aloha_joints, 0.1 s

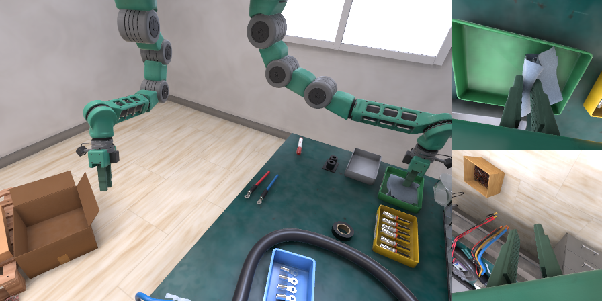R joints 13 -44 52 96 157 97 45, 416 -300 834, 42 2 -91, -91 -5 -42, 24. L joints 58 31 29 31 144 112 -41, 335 759 812, 1 0 -100, 80 -60 1, 13. Torso joints 282. Base. Camera 1042 81 1439, -82 1 -57, 0 100 3
[1.005, 0.547, 0.510, 0.544, 2.511, 1.955, -0.712, 0.13, 0.219, -0.764, 0.910, 1.683, 2.745, 1.692, 0.784, 0.23, 0.282, 0.000, 0.000, 0.000]

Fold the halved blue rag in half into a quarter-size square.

[1.042, 0.551, 0.479, 0.538, 2.531, 1.905, -0.724, 0.07, 0.219, -0.763, 0.910, 1.683, 2.744, 1.691, 0.785, 0.23, 0.282, 0.000, 0.000, 0.000]
